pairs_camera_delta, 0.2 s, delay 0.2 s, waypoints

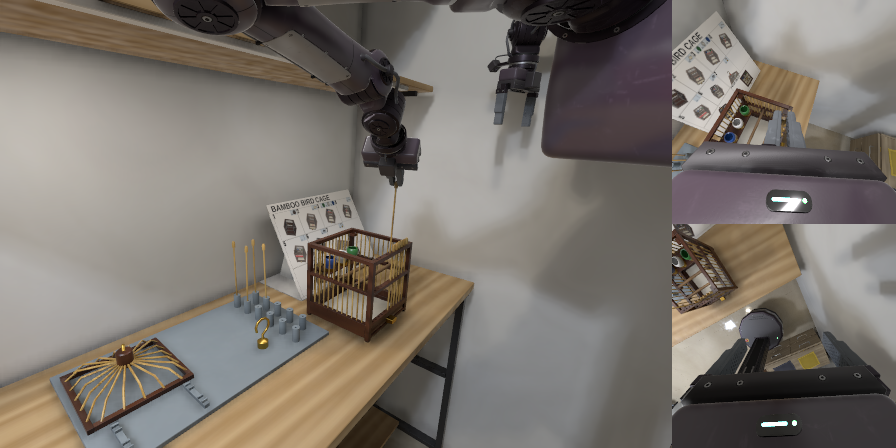R 462 -269 868, -4 96 27, 86 -11 50, 110. L 138 -101 758, 26 45 85, 93 13 -35, 7. Base. Camera 487, 4 -96 -27

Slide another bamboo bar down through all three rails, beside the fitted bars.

R: position x=+0 y=+0 z=+0 | L: position x=-1 y=+38 z=+11 grip=-1 | base forward=+0 left=-1 turn_left=+0.0
